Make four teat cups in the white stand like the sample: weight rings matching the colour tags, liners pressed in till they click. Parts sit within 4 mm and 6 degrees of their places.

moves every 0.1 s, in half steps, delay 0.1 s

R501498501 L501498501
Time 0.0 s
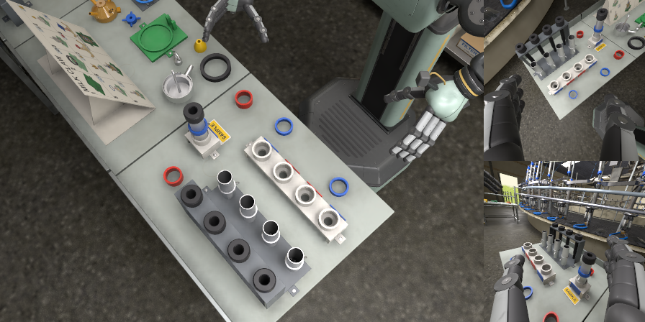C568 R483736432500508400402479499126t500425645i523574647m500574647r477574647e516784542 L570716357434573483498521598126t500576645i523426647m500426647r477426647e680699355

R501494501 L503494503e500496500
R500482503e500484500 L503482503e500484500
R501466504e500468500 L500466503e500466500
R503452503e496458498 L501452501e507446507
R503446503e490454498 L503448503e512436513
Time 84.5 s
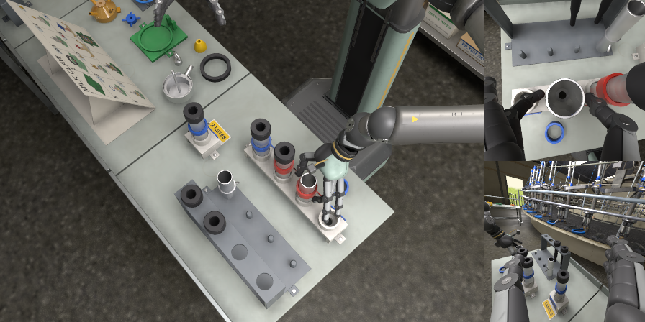C568 R458712427505508400402479494126t500425645i523574647m500574647r477574647e485760539 L528776344454585474451500587062t500541644i523399630m500461646r477399630e627684342

L494428492
L484436477500498500500
L464444459502496499500r500499500e465468492
L444452445502494499500e444460489
L428458440500492497500e425462487
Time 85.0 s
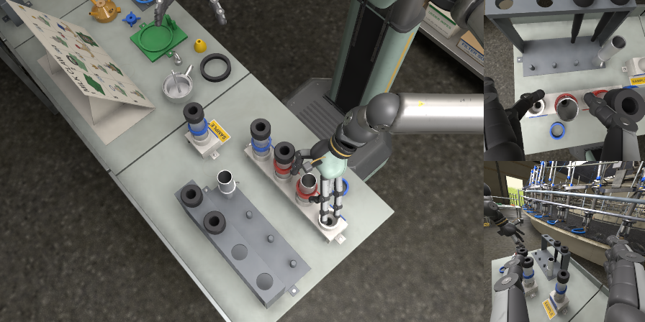C568 R458712427505508400403479494126t500425645i523574647m500574647r477574647e485760539 L522759338454585474449500586062t500541644i523398629m500461646r477397629e627678342

L417466446500492497500
L409472455499492498500
L406480464500492500500
L401486470500492500500
L399490474500492500500
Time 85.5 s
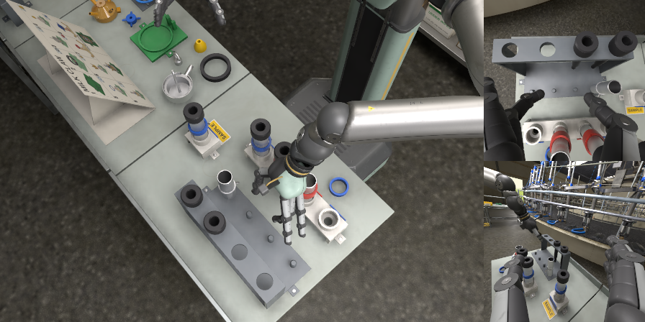C568 R458712427505508400402479494126t500425645i523574647m500574647r477574647e485760539 L498752324458586471443500582062t500541644i523398629m500460646r477397629e603671340

L400494479499492498500
L404498483499494498500
L420500491500496500500
L449500495500496500500
L477500498
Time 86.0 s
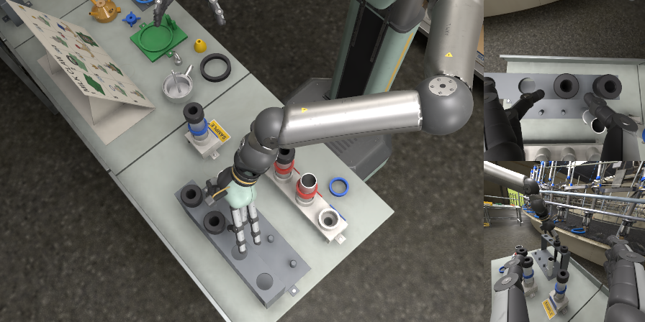C568 R457713427504508400402479494126t500425645i523574647m500574647r477574647e485760539 L475751319461587469439500579062t500541644i523398629m500460646r477397629e576670344

L494498499
hold
L503498500
hold
hold
L499518496
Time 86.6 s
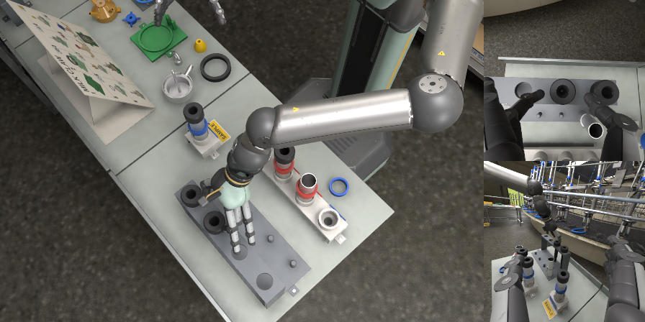C568 R458712427505508400402479494126t500425645i523574647m500574647r477574647e485760539 L471752319461587469438500578062t500541644i523398629m500460646r477397629e572671345

L495538491t500498500m500502500
L496546493t500495500m500505500
L500542497t500491500m500509500e488518502
L503526500t500489500m500511500
Lt500497500m500505499
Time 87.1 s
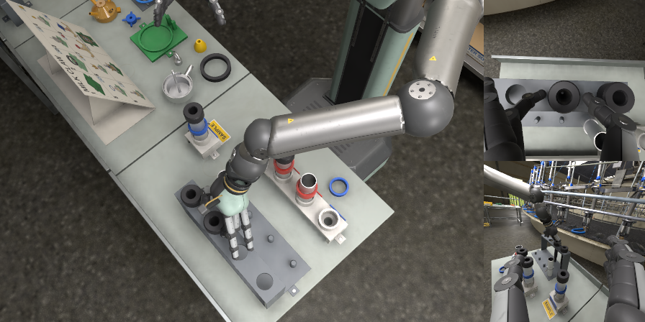C568 R457712427505508400402479494126t500425645i523574647m500574647r477574647e485760539 L470761317461587469438500578055t500537644i523398629m500465646r477397629e569675345

Lt500491499i500503503m500514497r500503502
Lt500484496i500506505m500526492r500506505
L501496502t500479494i500506505m500531489r500506505
L501480502i500506505m500529490r500506505
L501460502t500477493i500506505m500530489r500506505
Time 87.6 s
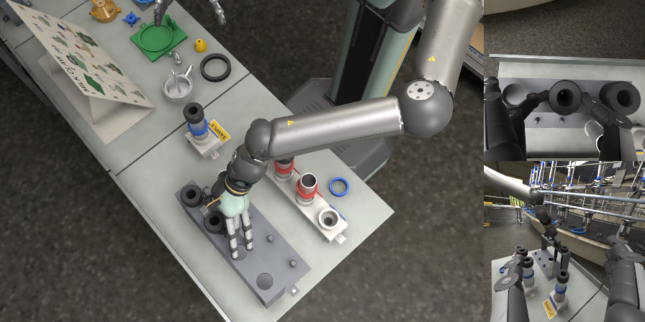C568 R458712427505508400402479494126t500425645i523574647m500574647r477574647e485760539 L470762317461587469438500578044t500533644i523402633m500471646r477402633e569675345

L501428502i500507505m500529490r500507505
L504404502t500478494m500529490r500507505
L501388502
L501384502t500482495i500504502m500526491r500505503
L501388502500500500500t500485496i500505503m500522493
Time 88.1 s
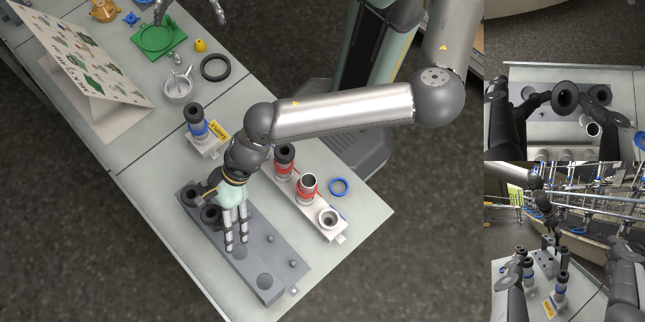C568 R458712427505508400403479494126t500425645i523574647m500574647r477574647e485760539 L470742317461586469438500578035t500528644i523410639m500475645r477411640e571666346

L503396500t500489497i500505503m500518495
L505416503t500491498i500505503m500514496r500503502
L514440507t500493498m500511497r500503502
L539460520t500494499i500502501m500510498
L571472533t500495499m500508498r500500499
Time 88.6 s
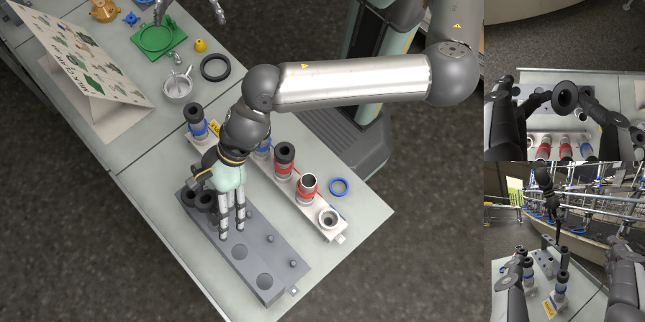C568 R458712427505508400402479494126t500425645i523574647m500574647r477574647e485760539 L471718318461586469438500578036t500528644i523417643m500475646r477416643e573655349

L593480540i500501500r500499499
L603484547r500500499e591488488
L606490550i500501500m500510498r500503501e593478496
L604496552t500492498i500503501m500512497r500504502e593476504
L604500552m500513497r500505502e593484506
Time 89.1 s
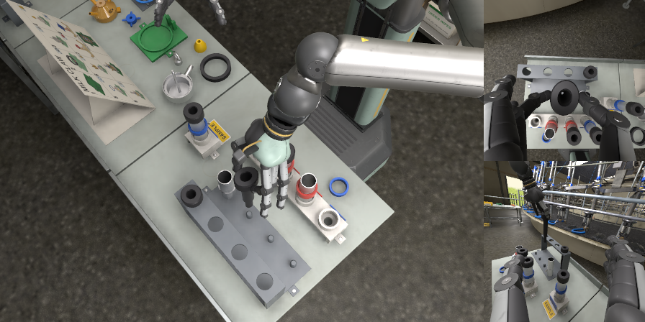C568 R458712427505508400403479494126t500425645i523574647m500574647r477574647e485760539 L494713329460586468438500578038t500529644i523419644m500473646r477418643e596650346

L603504550t500489498i500503501m500516496e589502505
L599506548e584504508
L594510545e579506511
L573510536t500490498m500514497e559512509
L546508524t500491498m500513497e537512504
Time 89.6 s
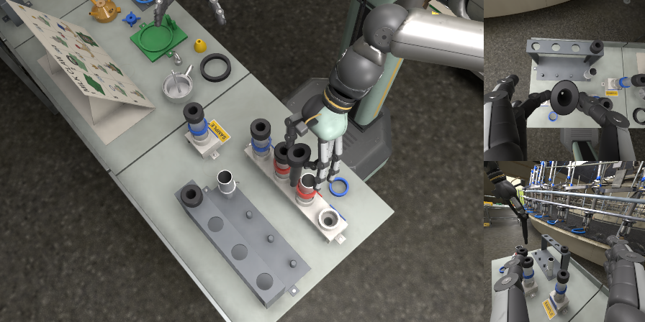C568 R458712427505508400403479494126t500425645i523574647m500574647r477574647e485760539 L521714342460586468438500578038t500529645i523422645m500473646r477423645e621650348

L520504512t500493498m500511497
Lt500494499m500509498
Lt500495499i500499500m500508499r500498500
Lt500496499i500497499m500507499r500497499
L503500503i500495498r500496498
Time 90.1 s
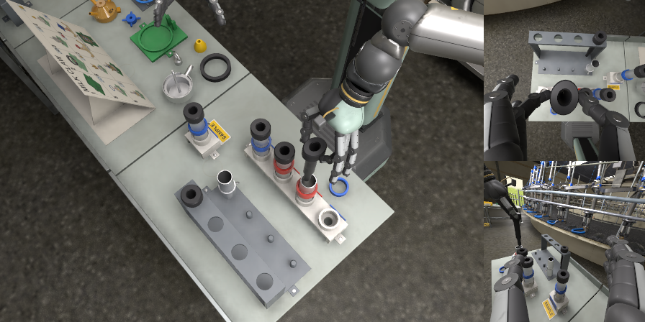C568 R458712427505508400402479494126t500425645i523574647m500574647r477574647e485760539 L527716345461586469438500578038t500529645i523423645m500473647r477423645e626652349

L504512502t500496499i500495497m500507498r500495497
L504530499t500496499i500495497m500506498r500494497
L503560497i500496498m500508498
L502586499t500494499i500498499m500510498r500499499
L501600502t500491498i500502501m500515497r500503501e489536483
